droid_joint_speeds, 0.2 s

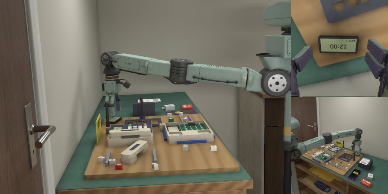R joints 6 98 89 34 86 97 157, 869 -282 65, 0 0 -100, 30 95 0, 100. Torso joints 595. Base. Camera 745 1412 436, -1 -98 -18, -100 2 -5

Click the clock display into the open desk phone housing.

[-0.12, -0.10, 0.02, 0.27, 0.02, -0.12, -0.12, 0.17, 0.000, 0.000, 0.000, 0.00]
